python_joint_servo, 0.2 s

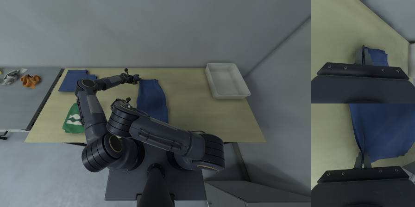R joints -74 92 -32 73 17 58 49, 328 149 34, 0 -37 -93, 0 -93 37, 4. L joints 27 81 32 60 -16 16 -10, 714 150 33, 54 -48 -69, 0 -82 57, 5. Torso joints 579. Base. Head 0 62. Camera 38 2 813, 47 0 -88, 0 -100 0
right.servo_j([-1.298, 1.605, -0.559, 1.274, 0.301, 1.007, 0.852])
right.gripper.move(0.004)
left.servo_j([0.473, 1.417, 0.550, 1.046, -0.279, 0.273, -0.173])
left.gripper.move(0.005)
torso.move(0.579)
base.move(0.000, 0.000, 0.000)
head.move(-0.001, 1.080)

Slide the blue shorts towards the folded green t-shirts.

right.servo_j([-1.295, 1.605, -0.560, 1.274, 0.299, 1.006, 0.850])
right.gripper.move(0.000)
left.servo_j([0.471, 1.418, 0.549, 1.048, -0.278, 0.270, -0.171])
left.gripper.move(0.000)
